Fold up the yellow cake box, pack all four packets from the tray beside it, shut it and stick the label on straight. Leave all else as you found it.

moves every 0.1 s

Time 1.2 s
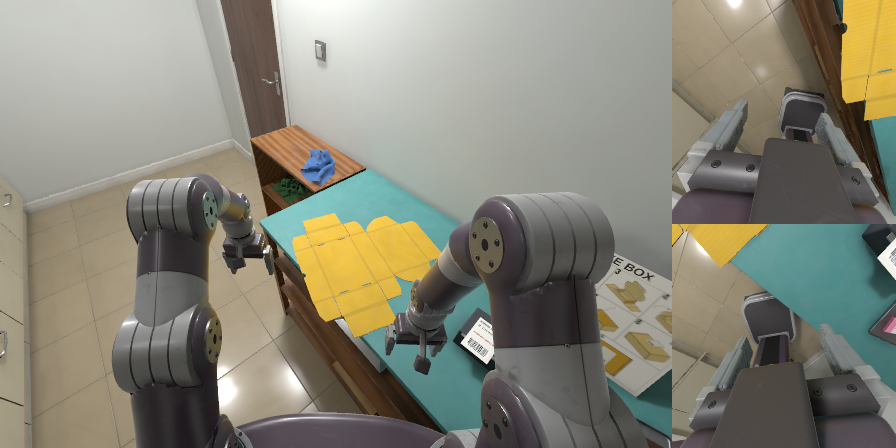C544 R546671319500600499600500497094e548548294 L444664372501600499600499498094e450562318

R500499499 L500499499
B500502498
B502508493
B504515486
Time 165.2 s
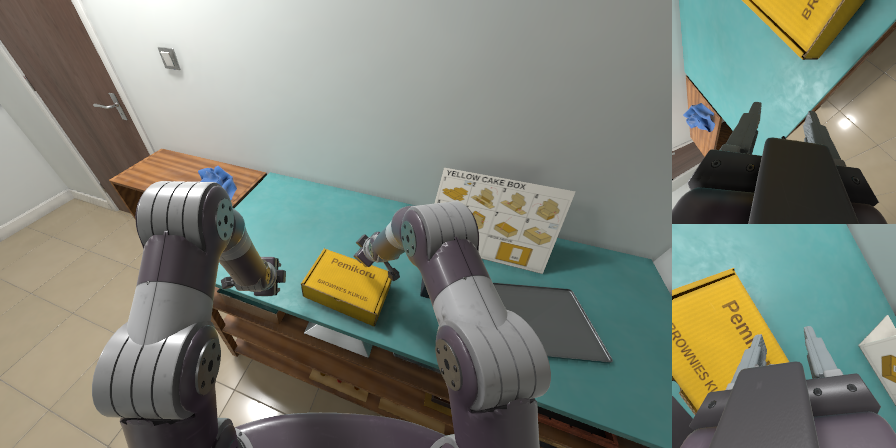C544 R524673400488580560563459566059e539573320 L455671371499583556504556417060e458559312

R500491520486480480500 L458500499500489501500
R507487517487483479505 L485500499500495501500
R526481518491491475500
R541478519496499472500
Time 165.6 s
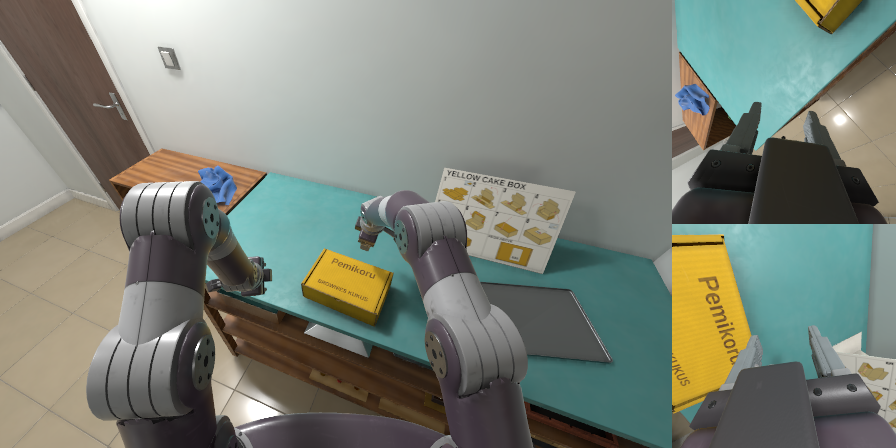C544 R531667408507589545533456583064e538577324 L448671371494583556509556418060e453559312

R532484513499502481500
R513493504
R502498500
hold
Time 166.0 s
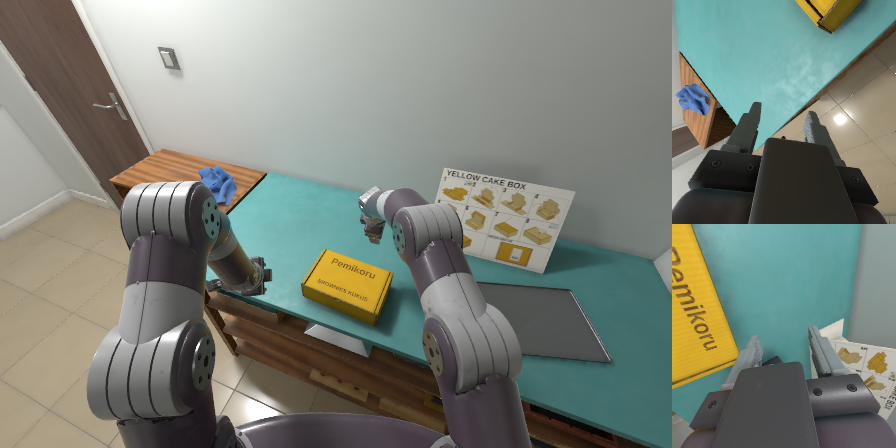C544 R536664411518588544529453583064e537579326 L448671371494583556509556418060e453559312

hold
B496494500
B490485500
L502498497 B482474500
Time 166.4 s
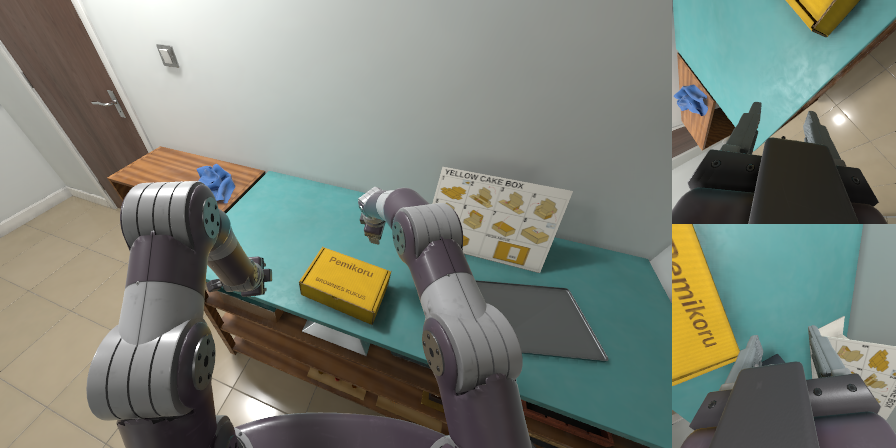C545 R537664410518588544529453583064e538579325 L449672371494583555509556417060e454559311

B475464500
B470456500
B467451500
B465448500
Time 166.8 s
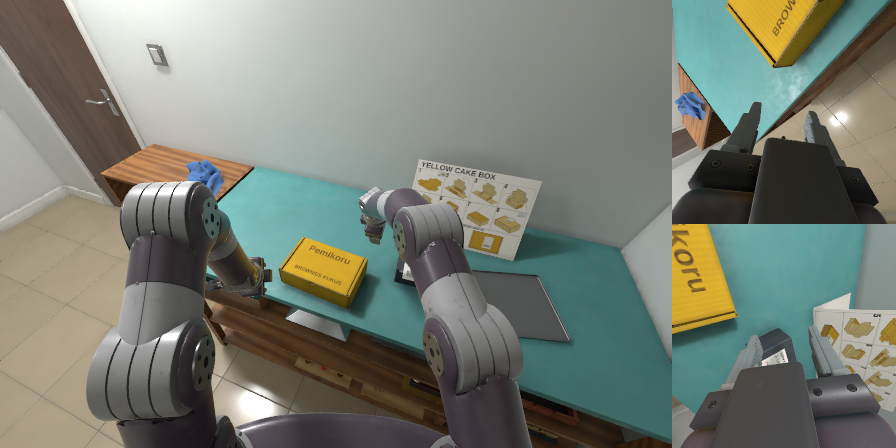C544 R536664411518588544529452583064e535578328 L448671371494583556509556418060e450559314

B465448501
B466450501
B469455500
B474461500
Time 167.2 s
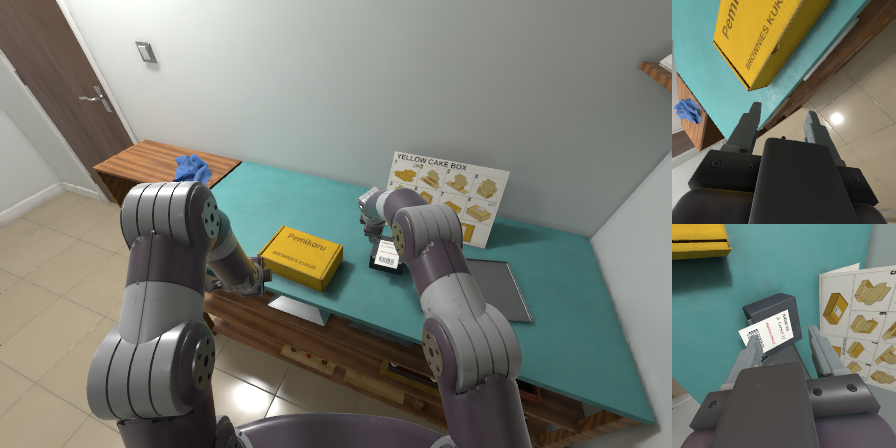C544 R536664411518588544529452583064e534579328 L447671372494583556509556418060e450559314

B480471500
B487481500
hold
hold
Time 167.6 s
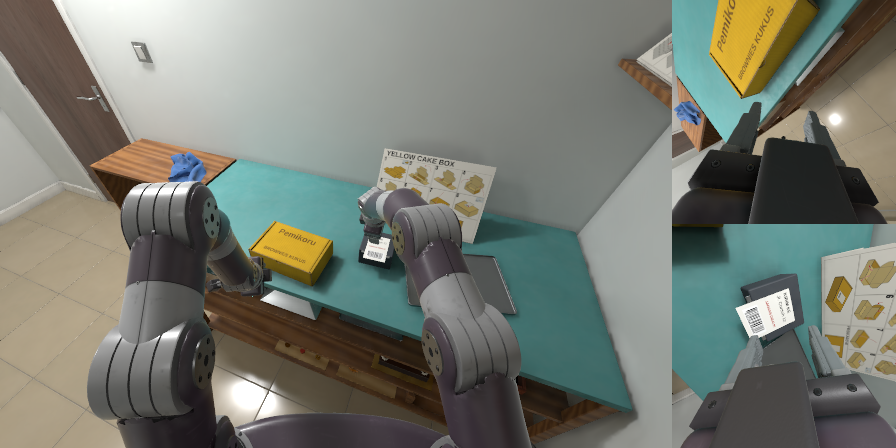C544 R535664411518588544529452583064e536579327 L447671372494583556509556418060e452559313

hold
hold
hold
hold
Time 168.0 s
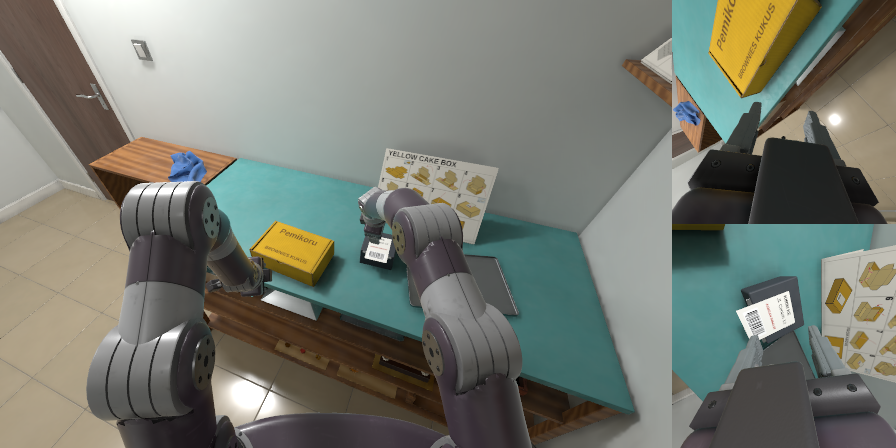C544 R536664411518588544529452583064e537579326 L448671371494583556509556418060e453559312

hold
hold
hold
hold
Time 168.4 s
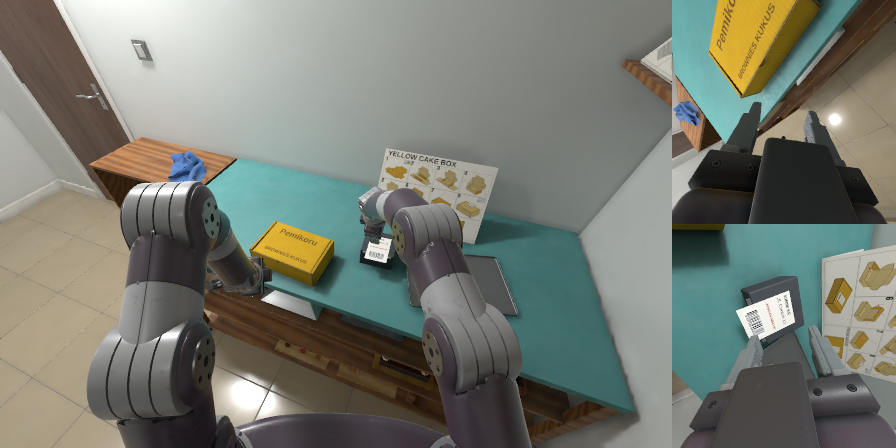C544 R536664411518588544529452583064e537579326 L448672371494583555509556418060e453559312

R502521497502500501500
R503540496504501501500
R503533496
R501511498
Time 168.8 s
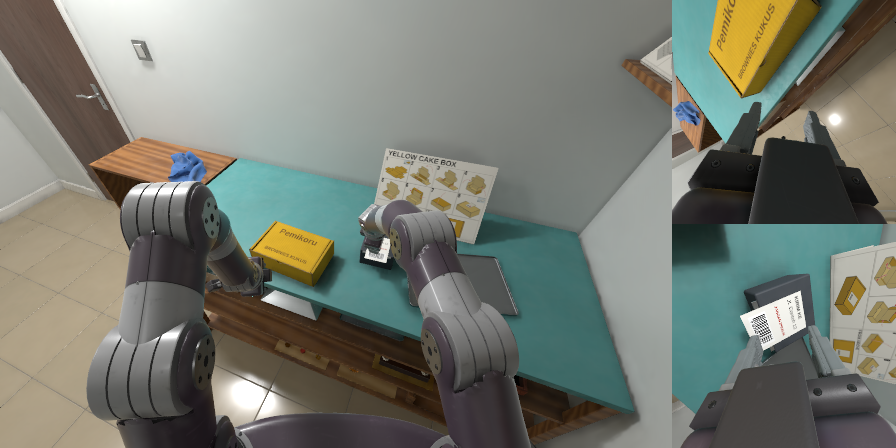C544 R537676410518587547530450581064e537584327 L448672371494583555509556418060e453559312

R500501498
hold
hold
hold
R501499499
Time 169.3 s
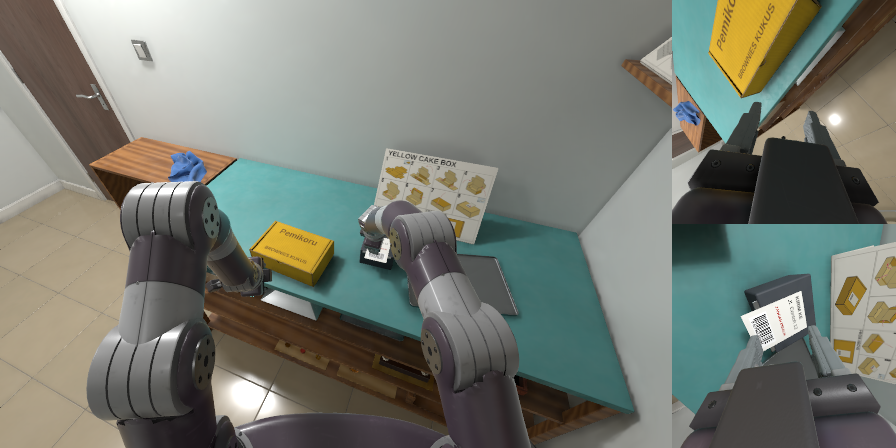C544 R537676410518587547530450581064e537584327 L448671371494583556509556418060e453559312

R502499499
hold
hold
hold
R498514488505497498486
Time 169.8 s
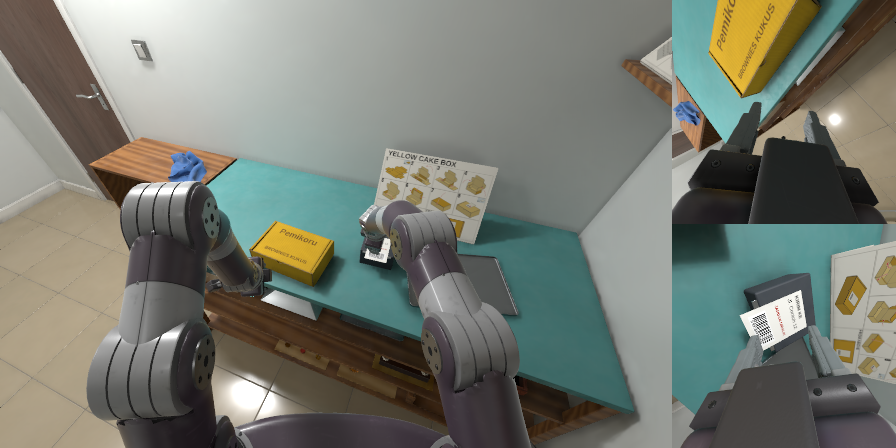C544 R537676410518587547530450581064e537584327 L448671371494583556509556418060e453559312

R495528479508494497500
R495528485506495499500
R500521499
R504518508
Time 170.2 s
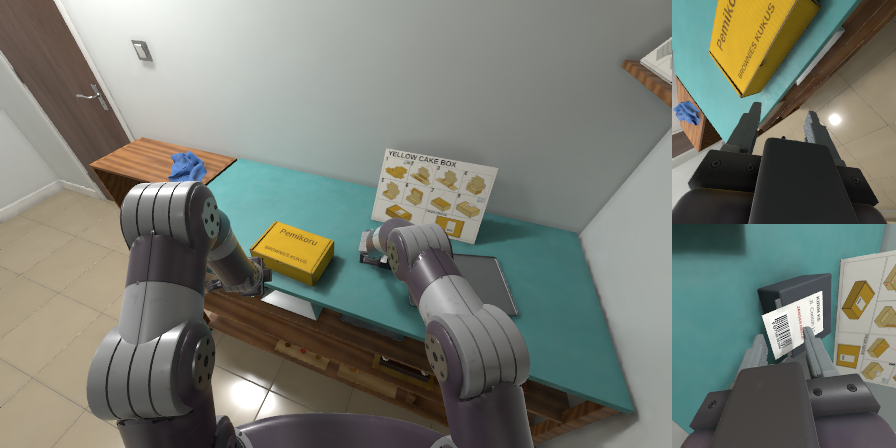C544 R536686406517582555525443578050e537590326 L448671371494583556509556418060e453559312

R504515510
R503507507
R502500502
R501493500
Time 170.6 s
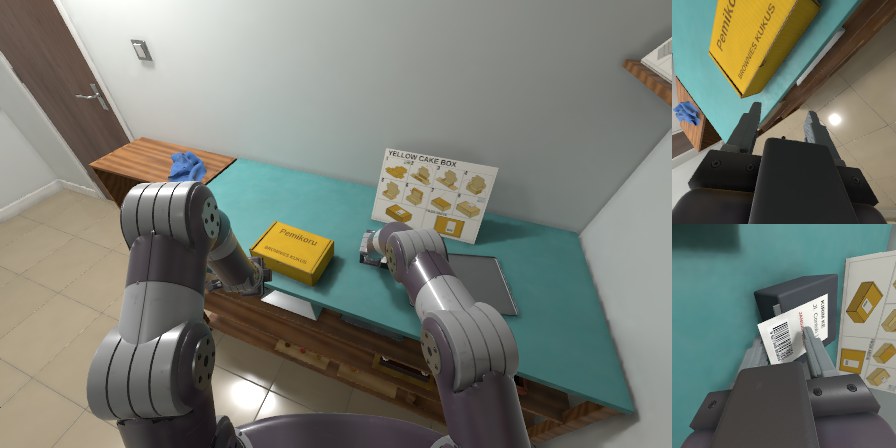C544 R537691409517582554525443578050e537594328 L448672371494583555509556418060e453559312

R500490499
R500490499
R501492500
R501494500
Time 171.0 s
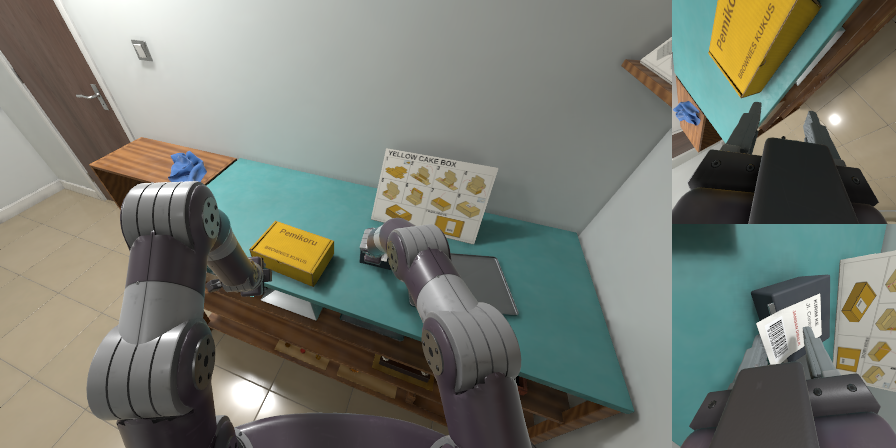C544 R537687409517582555525443578050e537592328 L448671371494583556509556418060e453559312

R501495500
R500498497
R499500494500500500483
R498501493
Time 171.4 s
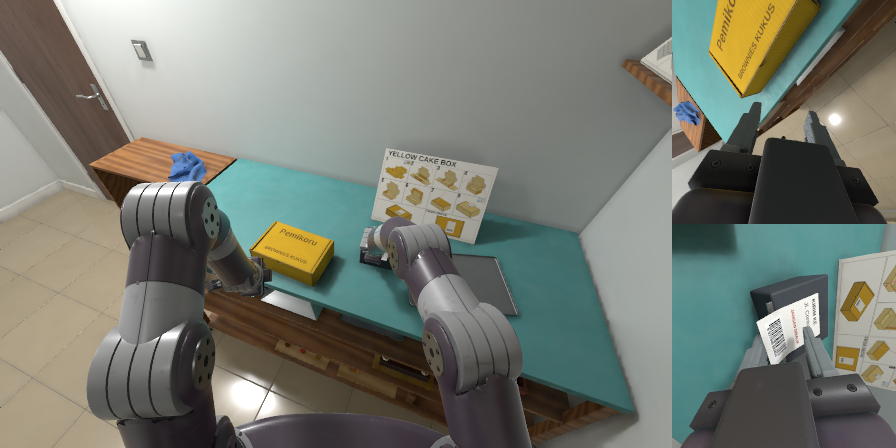C544 R537687408517582554525443579044e537591327 L448671371494583556509556418060e453559312

R499500494501500500472
R499502494
R499500495
R499499496
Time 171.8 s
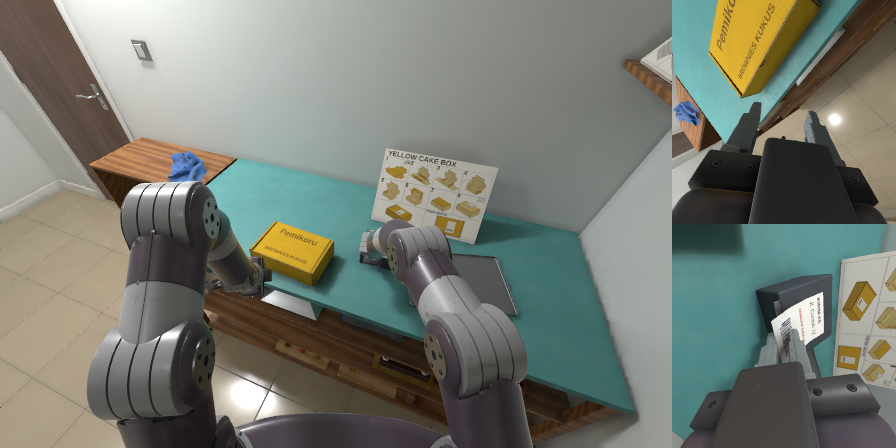C544 R536687406517582555525443578016e537591325 L448672371494583555509556417060e453559312

R500500497
hold
R501499499500500500484
hold
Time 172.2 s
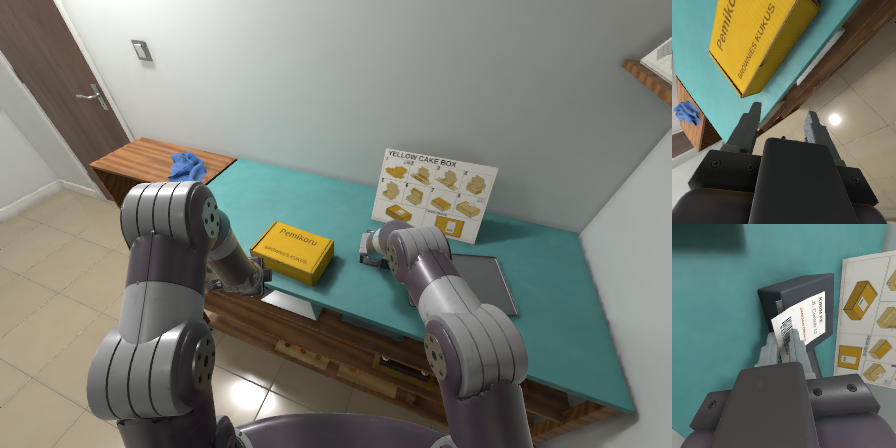C544 R536687406517582555525443578007e537591325 L448671371494583556509556418060e453559312

hold
hold
hold
hold
